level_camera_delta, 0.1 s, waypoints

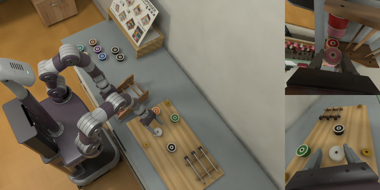R 133 1475 482, 67 58 -47, -58 1 -81, 69. L -133 1418 622, 41 82 -40, 76 -7 64, 55. Base. Camera 1548, 2 90 43, 100 -2 0

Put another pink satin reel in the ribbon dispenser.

R495530490 L500530500501500500491 B501499500
